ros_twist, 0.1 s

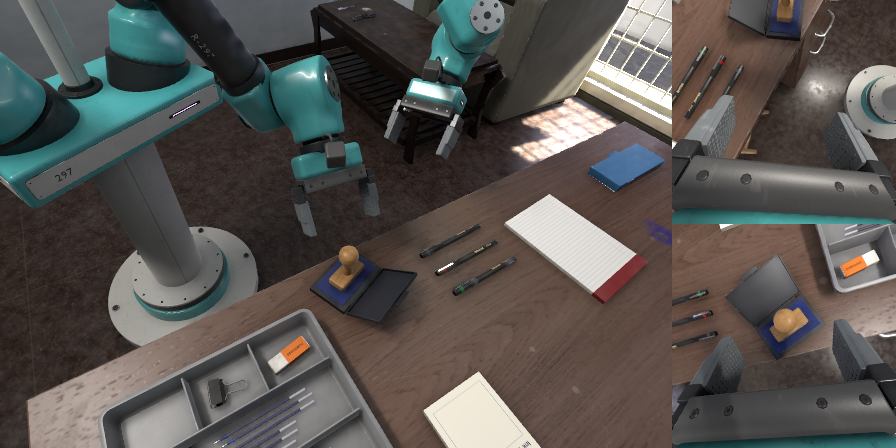R 669 16 128, 57 -33 -75, -50 -86 -1, 94. L 681 237 142, 8 -70 -71, -99 5 -16, 94. Camera 869 -302 551, -36 54 -76, 81 58 4

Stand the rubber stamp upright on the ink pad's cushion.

right_twist: {linear: {x: -0.045, y: 0.027, z: 0.081}, angular: {x: 0.00, y: 0.00, z: 0.00}}
right_gripper: {position: 0.094}
left_twist: {linear: {x: 0.000, y: 0.000, z: 0.000}, angular: {x: 0.00, y: 0.00, z: 0.00}}
left_gripper: {position: 0.094}
